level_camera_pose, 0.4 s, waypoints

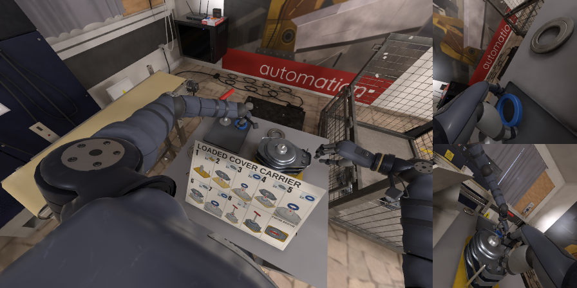R 400 485 286, -34 88 32, -64 -47 61, 10, tips 15 35 124, 24 60 126, 6 59 125, -10 40 66, -22 39 60. L 148 640 616, -19 97 18, -68 1 -73, 69, tips 15 -6 125, 24 -90 126, 6 -90 125, -10 -43 56, -22 -42 51. Base. Head 38 54. Camera 1357, 0 81 59, 100 0 0
R600621321466588532436453561010t500500500i500500500m500500500r500500500l500500500 L537660404481597518432501427069t500500500i500500500m500500500r500500500l500500500 B500500500 E500500

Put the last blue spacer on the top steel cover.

R600621322466588532436453560010t500499500i499500500r500500499 L540645399482597517431500427054t501478498i499511500m500512499l501501501
